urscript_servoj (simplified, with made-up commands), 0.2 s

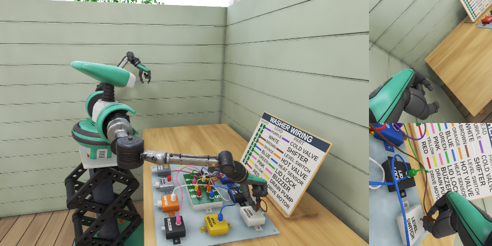R joints 103 103 -96 71 103 -44 -57, 397 -764 65, 8 -42 -90, 99 17 0, 3, tips 16 34 125, 16 57 125, 7 45 63, -10 43 56, -22 42 51. L joints 134 78 -75 91 109 -101 -8, 422 387 380, 0 -1 -100, -85 52 0, 16, tips 15 -25 124, 16 -68 125, 7 -43 74, -10 -40 65, -21 -39 60. Torso joints 205. Base. Camera -155 -1183 594, 48 82 -32, 86 -51 0
right: servoj([1.7918, 1.7988, -1.6727, 1.2314, 1.7997, -0.7737, -0.9876])
right: rq_move(248)
right: set_thumb([0.016, 0.034, 0.125])
right: set_index([0.016, 0.057, 0.125])
right: set_middle([0.007, 0.045, 0.063])
right: set_ring([-0.010, 0.043, 0.056])
right: set_little([-0.022, 0.042, 0.051])
left: servoj([2.3356, 1.3554, -1.3022, 1.5908, 1.9060, -1.7705, -0.1350])
left: rq_move(213)
left: set_thumb([0.015, -0.025, 0.124])
left: set_index([0.016, -0.068, 0.125])
left: set_middle([0.007, -0.043, 0.074])
left: set_ring([-0.010, -0.040, 0.065])
left: set_little([-0.021, -0.039, 0.060])
set_torso([0.205])
set_base([0.000, 0.000, 0.0000])

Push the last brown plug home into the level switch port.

right: servoj([1.7889, 1.7921, -1.6901, 1.2189, 1.8177, -0.7602, -1.0010])
right: rq_move(255)
right: set_thumb([0.019, 0.052, 0.119])
right: set_index([0.019, 0.039, 0.118])
right: set_ring([-0.011, 0.044, 0.056])
right: set_little([-0.021, 0.042, 0.051])
left: servoj([2.3359, 1.3522, -1.3023, 1.5905, 1.9051, -1.7704, -0.1326])
left: rq_move(214)
left: set_thumb([0.016, -0.026, 0.124])
left: set_index([0.015, -0.069, 0.125])
left: set_middle([0.006, -0.043, 0.074])
set_base([0.000, 0.000, -0.0002])
